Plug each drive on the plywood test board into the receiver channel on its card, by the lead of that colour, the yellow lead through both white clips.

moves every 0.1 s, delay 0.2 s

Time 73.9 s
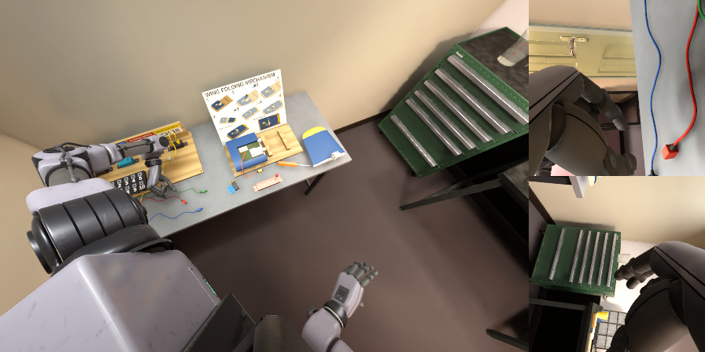C568 R583667223586551497514483597096t515488623i526605624m505606625r484606622l460602603e504634127 L396699309561567458548511587014t515474625i522433626m505457574r489460566l473463559e378606298 E546569

L516531489
L511525492
L507518495
L503510498
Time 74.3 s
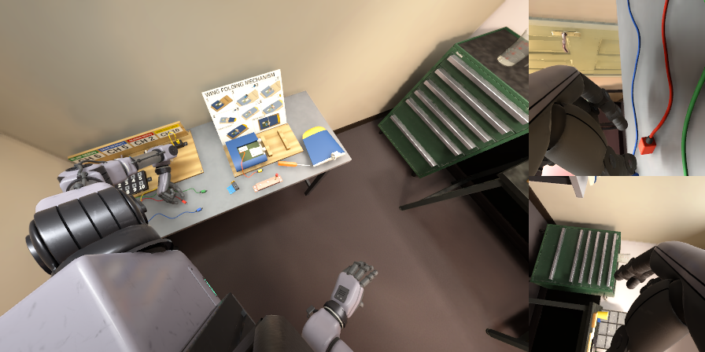C568 R583667223586551497514483597096t515488623i526605624m505606625r484606622l460602603e504634127 L402710304562566458548511587014t515474625i522433626m505457574r489460566l473463559e384620292 E546569

L501506499
hold
hold
Lt500498500i500502500
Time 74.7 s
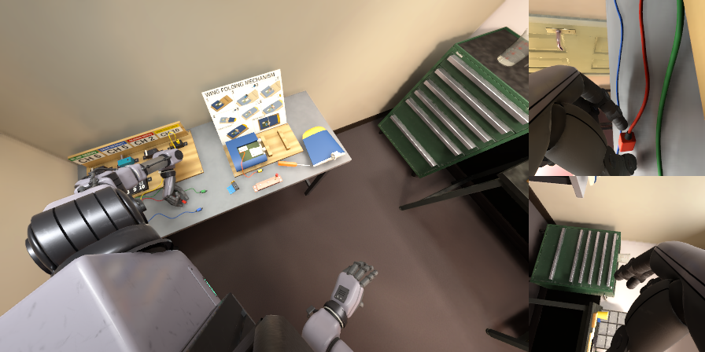C568 R583667223586551497514483597096t515488623i526605624m505606625r484606622l460602603e504634127 L403714303561566457548511587014t515474625i522433626m505457574r489460566l473463559e387623291 E546569

Lt500494500i499505500
hold
Lt500495500i499506500
Lt500495500i499508499
L501501501t500495500i499508499
